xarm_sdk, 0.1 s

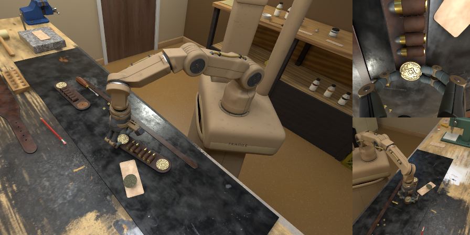R 225 -395 19, -5 -3 -100, 85 -53 -3, 32, tips 0 -25 108, 10 22 109, -10 21 109. Camera 714 -256 583, -74 5 -67, -3 99 11
arm.set_servo_cartesian([225.3, -394.8, 18.5, -178.4, 3.1, 58.3])
arm.set_gripper_position(257)
arm.move_thumb(0.0, -25.2, 108.3)
arm.move_index(9.7, 21.9, 109.2)
arm.move_middle(-9.7, 20.6, 108.9)

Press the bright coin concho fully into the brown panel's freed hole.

arm.set_servo_cartesian([224.7, -394.2, 17.4, -178.4, 3.1, 58.3])
arm.set_gripper_position(139)
arm.move_thumb(0.0, -18.4, 105.2)
arm.move_index(9.7, 16.9, 107.8)
arm.move_middle(-9.7, 15.7, 107.1)
